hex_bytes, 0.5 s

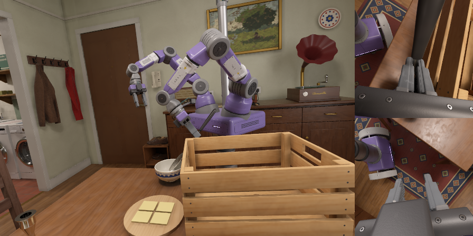R -224 85 1081, 20 93 -31, -85 0 -53, 40. L 67 222 787, 56 81 -16, 3 -21 -98, 8. Camera 418, -2 17 99, 100 9 0

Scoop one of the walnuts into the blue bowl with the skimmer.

80080080080080080092484B8187A28127DC802FFF
